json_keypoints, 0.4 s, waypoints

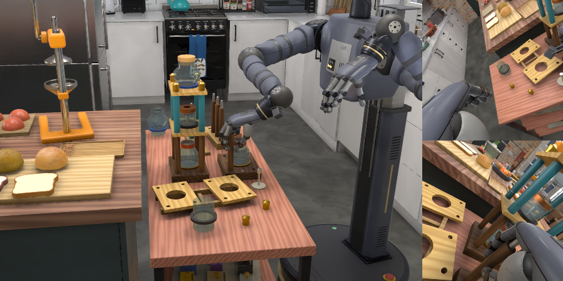R 564 115 111, 25 -8 -96, 91 -31 26, 14, tips 15 33 123, 24 61 125, 6 63 125, -10 43 55, -22 42 50. L 367 410 320, 0 0 -100, -100 0 0, 96, tips 15 12 123, 21 -106 124, 4 -106 125, -13 -107 122, -28 -104 102. Base. Camera 1113 1462 699, -31 -88 -36, -94 33 0
{"right": {"points": [533.4, 124.3, 226.8, 548.3, 120.6, 106.6, 579.3, 110.0, 115.5], "thumb": [14.8, 33.3, 123.4], "index": [24.1, 61.1, 125.2], "middle": [5.5, 63.4, 125.5], "ring": [-10.2, 42.6, 55.4], "little": [-22.0, 41.6, 50.5]}, "left": {"points": [367.4, 409.9, 439.9, 309.3, 409.9, 320.0, 425.3, 409.8, 319.9], "thumb": [15.0, 12.0, 123.1], "index": [21.1, -105.7, 124.2], "middle": [4.0, -106.2, 125.3], "ring": [-12.6, -106.9, 121.5], "little": [-28.1, -104.4, 102.2]}, "base": [0.0, 0.0, 0.000]}

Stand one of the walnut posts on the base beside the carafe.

{"right": {"points": [533.2, 124.0, 255.2, 537.4, 123.5, 131.9, 589.4, 105.7, 146.9], "thumb": [14.8, 20.6, 124.3], "index": [24.0, 75.1, 125.2], "middle": [5.6, 73.7, 125.4], "ring": [-10.2, 41.6, 59.4], "little": [-22.0, 40.6, 53.5]}, "left": {"points": [367.1, 409.8, 440.5, 309.1, 409.8, 320.5, 425.1, 409.7, 320.5]}, "base": [0.2, 0.0, 0.000]}
